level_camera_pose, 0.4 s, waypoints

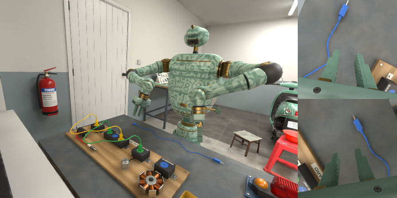R -57 321 850, -28 96 4, 80 21 56, 28. L 269 322 582, 10 96 -27, -39 -21 -90, 28. Base. Camera 423, 2 24 97, 100 -7 0
R486580462472596504580521556028 L567580396510596473461479410028 B500500500

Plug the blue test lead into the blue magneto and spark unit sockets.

R490584467465591524569508572028 L578584395530591471443493418028
